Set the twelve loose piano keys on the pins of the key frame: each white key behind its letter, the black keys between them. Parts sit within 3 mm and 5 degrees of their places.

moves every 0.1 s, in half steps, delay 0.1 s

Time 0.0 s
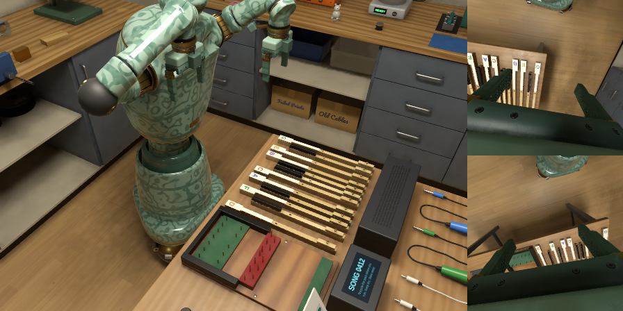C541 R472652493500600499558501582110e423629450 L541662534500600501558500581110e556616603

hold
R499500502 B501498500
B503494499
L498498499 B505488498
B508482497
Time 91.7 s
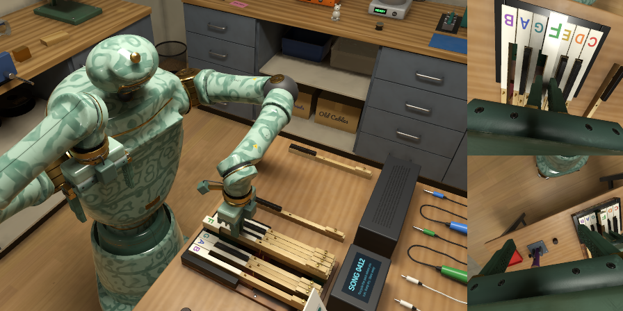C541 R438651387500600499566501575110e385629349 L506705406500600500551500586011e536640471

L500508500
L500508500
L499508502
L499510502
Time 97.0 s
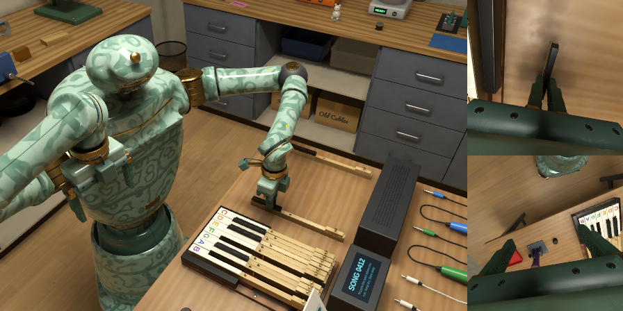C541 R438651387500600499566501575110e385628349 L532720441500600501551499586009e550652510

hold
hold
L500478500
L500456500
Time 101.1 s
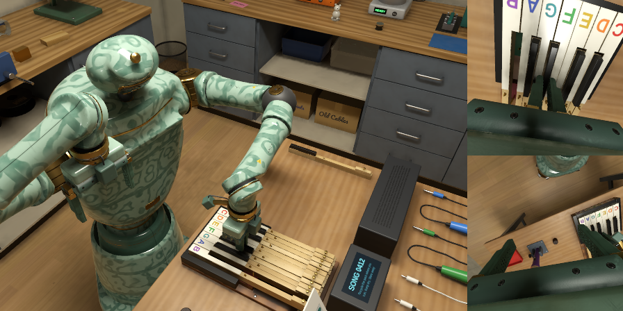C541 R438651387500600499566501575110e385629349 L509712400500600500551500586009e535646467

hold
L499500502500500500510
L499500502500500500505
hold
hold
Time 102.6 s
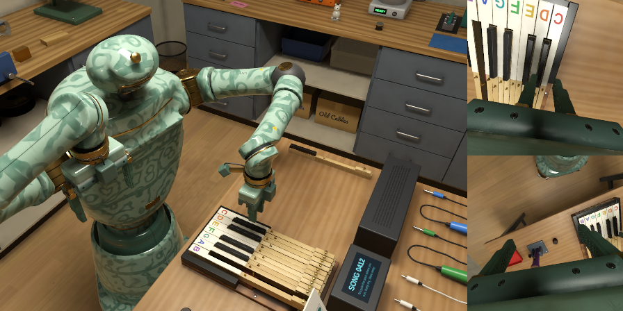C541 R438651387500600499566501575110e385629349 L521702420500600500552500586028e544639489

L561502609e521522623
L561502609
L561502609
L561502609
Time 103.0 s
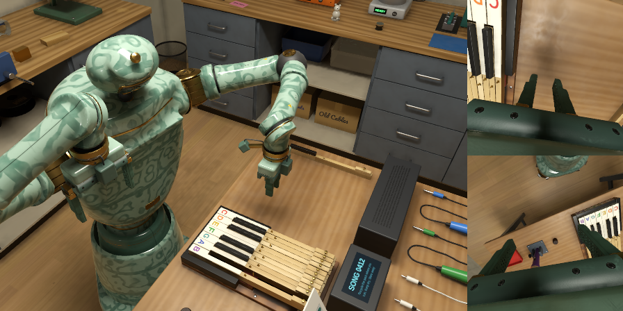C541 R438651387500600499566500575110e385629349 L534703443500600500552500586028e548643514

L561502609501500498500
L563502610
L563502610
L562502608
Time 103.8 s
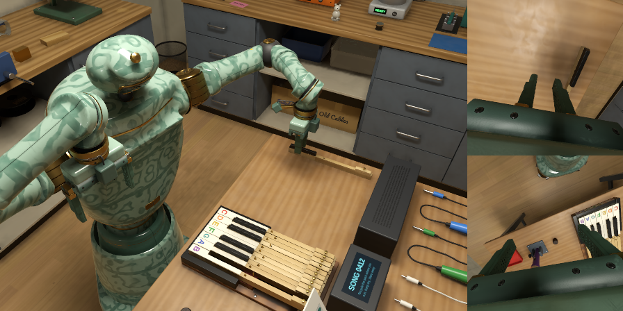C541 R438651387500600499566501575110e385629349 L559703488500600499552500586028e536655557

L536522565
L520528534
L507520514503500499500
hold
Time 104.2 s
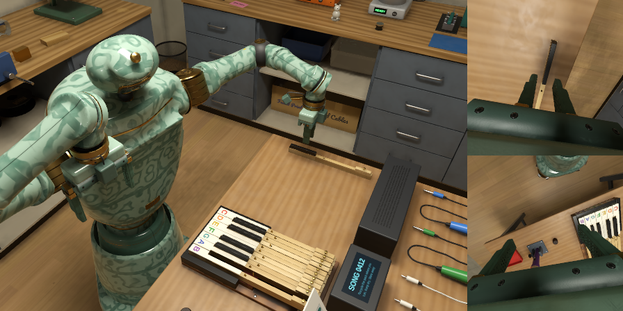C541 R438651387500600499566501575110e385629349 L567707502500600499552501586028e530659564

hold
hold
L500516500
L498534499500498500500
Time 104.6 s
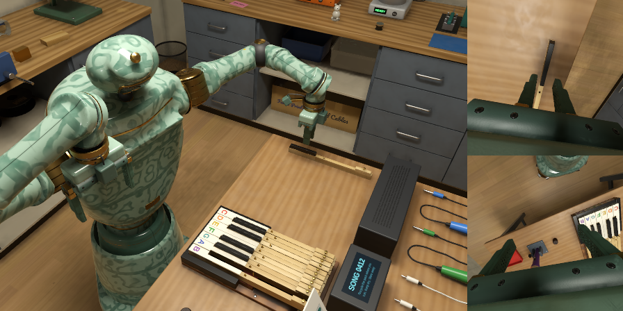C541 R438651387500600499566501575110e385629349 L568708503500600500552500586028e530659564

L497544501
L499542502
L499534502
L500522500
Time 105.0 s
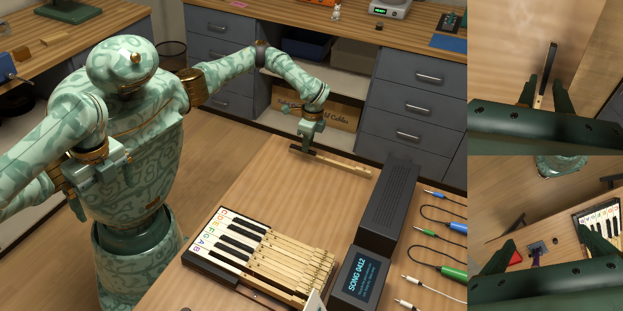C541 R438651387500600499566501575110e385629349 L567718503500600500551500586028e530660564

L500510500
hold
hold
L497500501500500500472
hold
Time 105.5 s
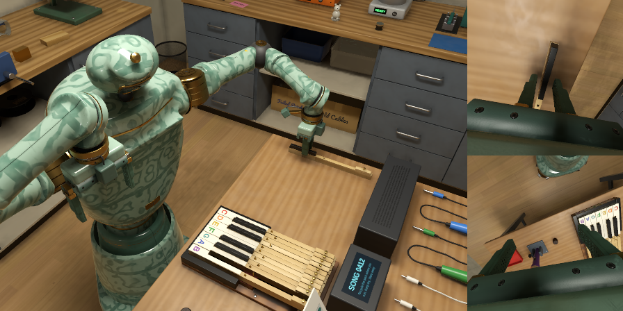C541 R438651387500600499566501575110e385629349 L567720503500600500551500586028e530661564

L500500500
hold
hold
hold
L499474502
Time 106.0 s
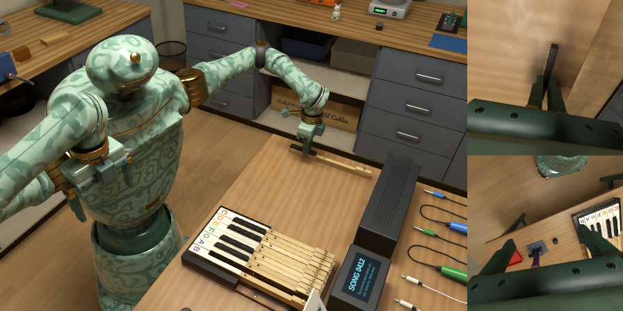C541 R438651387500600499566501575110e385629349 L567720503500600500551500586009e530661564

L498444499
L492412492
L482396482
L458414455
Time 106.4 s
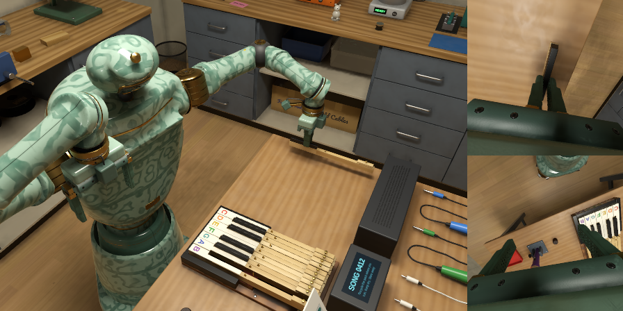C541 R438651387500600499566501575110e385629349 L567709502500600500551500586009e530660564

L435446428e533472462
L422476412e538470451
L418492406e540466439
L416500405e540466430
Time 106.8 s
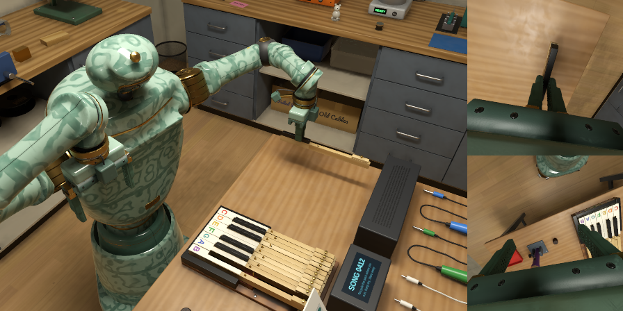C541 R438651387500600499566501575110e385628349 L555697489501600500551499586009e535654557

L416500405499500502500e539462421
L415500407
L416500405
L420500400
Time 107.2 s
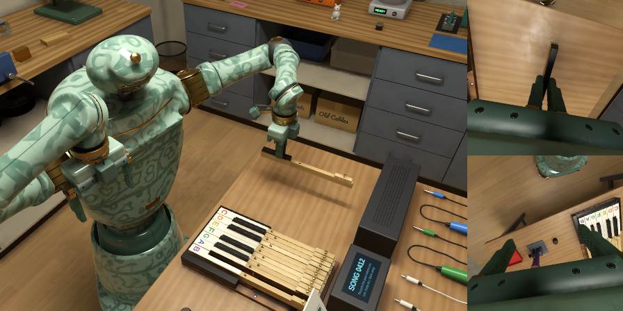C541 R438651387500600499566501575110e385629349 L538697469501600501551499586009e544647540

L426500396
L435500391
L444500388
L451500383
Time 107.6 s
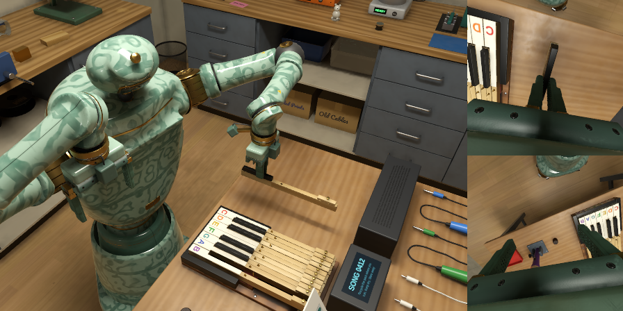C541 R438651387500600499566501575110e385628349 L523697447500600501551499586009e547639515

L454500380
L456500380
L456498380
L459498379498502499500
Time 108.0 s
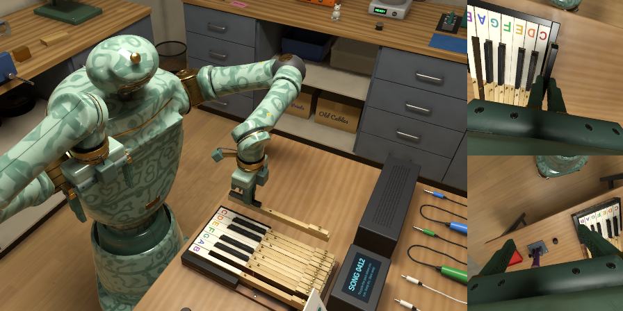C541 R438651387500600499566501575110e385628349 L514697422500600501551499586009e543636488

L458502381e445516391
L459510388
L465518401
L477528434
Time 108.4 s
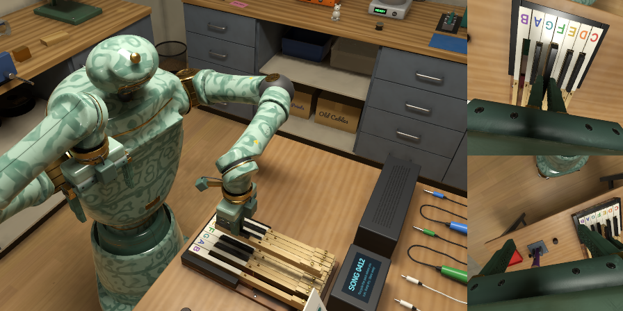C541 R438651387500600499566501575110e385628349 L505697398500600501551499586009e531638465

L488532467
L496522488
hold
hold
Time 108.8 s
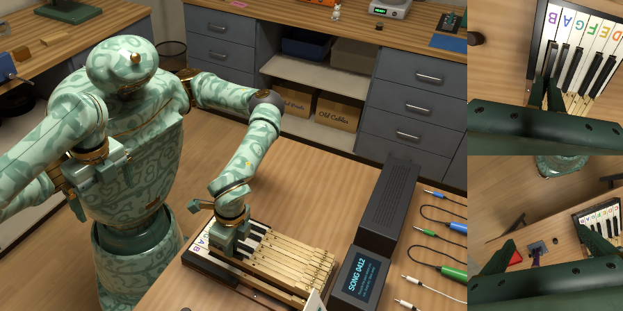C541 R438651387500600499566501575110e385629349 L502703389500600501552499586009e526643457

hold
hold
L499502502
L499506502
L500508500
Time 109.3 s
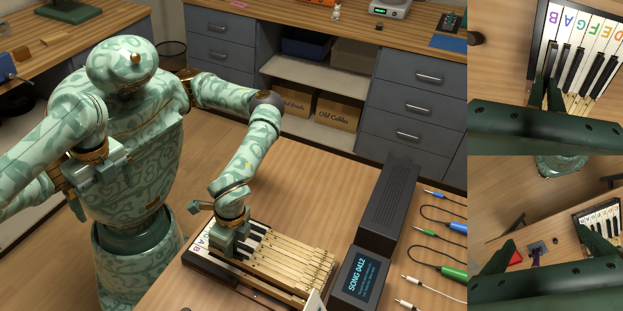C541 R438651387500600499566501575110e385629349 L502704389500600500552500586009e526643457

L500510500
L499510502
L499510502
L500510500
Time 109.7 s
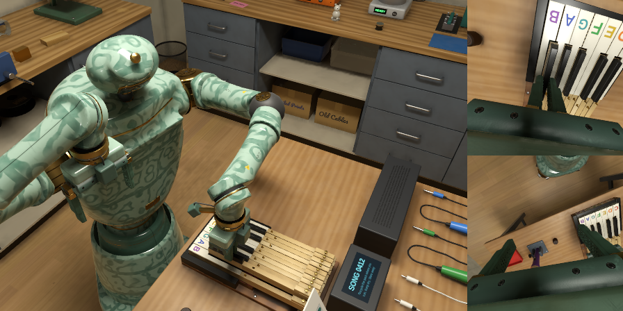C541 R438651387500600499566501575110e385629349 L502706389500600500552500586009e526644457

L500510500
L499510502
L499510502
L499510502
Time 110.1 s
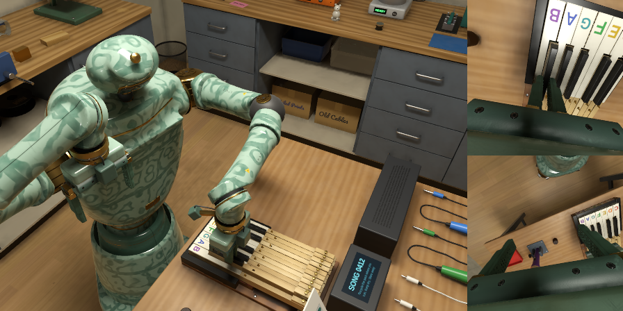C541 R438651387500600499566501575110e385629349 L502708389500600500552500586009e526646457

L500510500
L500510500
L497510501
L497508501
